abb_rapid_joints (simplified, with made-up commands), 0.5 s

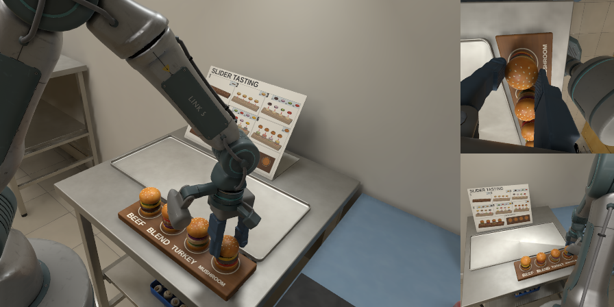R joints 67 23 120 -2 43 -102, 189 -396 82, -7 9 -99, -58 80 11, 53. Torso joints 205. Base. Camera -321 -434 648, 85 4 -52, 8 -99 6
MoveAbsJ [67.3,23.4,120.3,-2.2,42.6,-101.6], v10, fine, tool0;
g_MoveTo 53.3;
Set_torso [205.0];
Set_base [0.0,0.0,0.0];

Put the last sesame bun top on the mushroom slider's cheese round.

MoveAbsJ [67.4,23.3,120.8,-2.1,42.1,-101.7], v10, fine, tool0;
g_MoveTo 68.6;
Set_base [0.2,0.1,0.0];
